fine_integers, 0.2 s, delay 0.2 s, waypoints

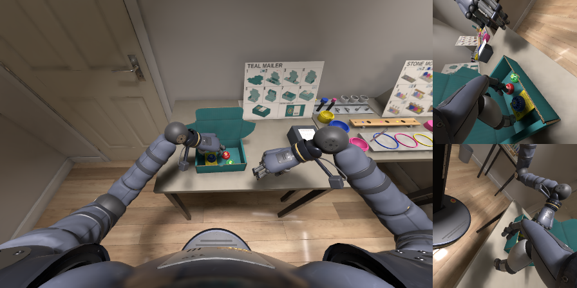R 352 -188 120, 11 1 -99, -11 99 0, 54, tips 15 12 124, 24 81 125, 6 81 126, -10 40 66, -22 39 60. L 479 23 74, 31 2 -95, -6 100 0, 54, tips 15 -12 125, 24 -81 125, 6 -82 126, -10 -40 66, -21 -39 59. Base. Head 0 53. Camera 125 0 605, 60 0 -80, 0 -100 0
35161,-18776,12040,-1642,30289,44,5398,1512,1218,12435,2403,8113,12546,598,8119,12554,-1011,4040,6616,-2172,3882,5967,47890,2290,7442,-842,28215,106,5411,1473,-1220,12463,2408,-8082,12538,595,-8180,12570,-1009,-4022,6610,-2149,-3917,5923,0,0,0,-4,9210

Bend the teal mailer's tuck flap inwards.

35092,-18725,12067,-1601,30366,124,5441,1483,1169,12436,2410,8099,12545,594,8195,12559,-1019,4019,6537,-2148,3878,5970,47890,2290,11242,-907,28227,132,5495,1456,-1230,12464,2408,-8083,12537,591,-8187,12566,-1011,-4024,6614,-2146,-3974,5826,-1,0,-1,14,9203
